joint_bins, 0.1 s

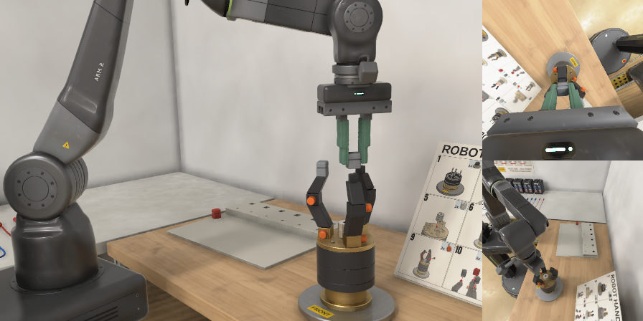R joints 47 33 69 1 77 -97, 379 -435 292, 1 2 -100, -76 65 0, 21. Torso joints 529. Base. Camera -394 -896 466, 72 67 -19, 67 -74 -4

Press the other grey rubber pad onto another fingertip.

128 129 129 128 126 128 1 128 128 128 128
